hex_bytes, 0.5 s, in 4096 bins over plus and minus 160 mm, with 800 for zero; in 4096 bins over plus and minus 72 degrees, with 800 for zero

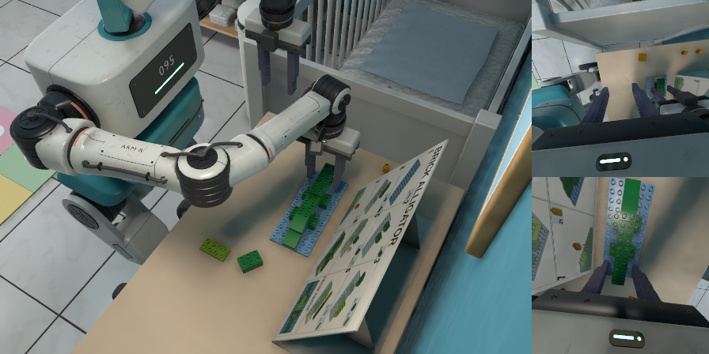R 98 919 698, 0 100 0, -87 0 49, 54. L 0 764 848, 0 100 0, 87 0 -49, 54. Base. Camera 977, -3 79 61, 100 4 0

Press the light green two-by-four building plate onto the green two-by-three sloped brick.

88583F6C3800800800945800800800800800800931800800800
